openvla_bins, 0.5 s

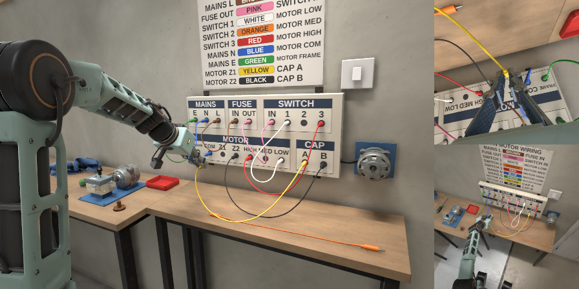R -55 59 890, 41 45 79, -87 -6 49, 11. Base. Camera 412, -6 -97 -23

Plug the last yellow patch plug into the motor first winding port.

161 109 177 129 130 128 0 128 128 128
